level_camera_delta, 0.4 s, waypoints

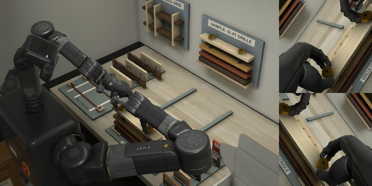R -21 1037 1143, 0 100 0, 45 0 89, 26, tips 17 27 124, 25 67 126, 7 68 125, -10 43 56, -22 42 51. L -126 1037 1277, 0 100 0, -98 0 -22, 25, tips 15 -25 125, 24 -65 126, 6 -65 126, -9 -41 66, -21 -39 60. Base. Camera 2040, -3 61 80, 100 6 0

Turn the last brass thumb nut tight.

R500501500500465500511t498494500i499506500m500503500r500499505l501497507 L500500499500536500483t501482495i499508497m500506497r499500497l501500497 B500500500
